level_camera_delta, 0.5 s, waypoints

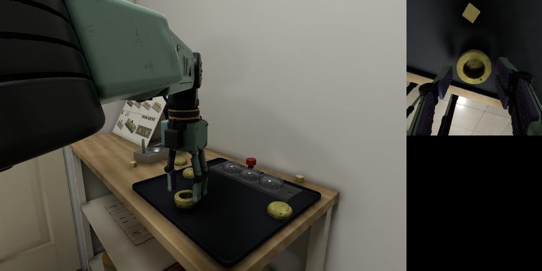R -40 224 449, 0 100 0, 87 0 -49, 60. Base. Camera 281, 0 23 97, 100 0 0

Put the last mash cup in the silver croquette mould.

R500514500500500500500 B500500500
